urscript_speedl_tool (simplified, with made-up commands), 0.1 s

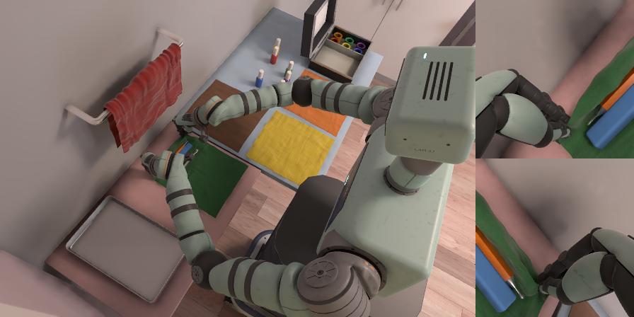R -90 939 643, -6 100 2, -93 -6 37, 0, tips 12 33 104, 18 40 105, 3 39 105. L -174 940 496, -5 100 4, 79 6 -61, 0, tips 11 -32 104, 18 -39 105, 3 -40 106. Base. Camera 969, 9 86 51, 99 -11 0

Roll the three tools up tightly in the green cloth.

right: speedl(in_tool([0.002, -0.017, -0.018, 0.00, 0.00, 0.00]), a=5)
right: rq_move(255)
right: set_thumb([0.000, 0.000, 0.000])
right: set_index([0.000, 0.000, 0.000])
right: set_middle([0.000, 0.000, 0.000])
left: speedl(in_tool([0.002, 0.016, -0.018, 0.00, 0.00, 0.00]), a=5)
left: rq_move(254)
left: set_thumb([0.000, 0.000, 0.000])
left: set_index([0.002, 0.008, -0.010])
left: set_middle([0.000, 0.000, 0.000])
set_base([0.000, 0.000, 0.00])
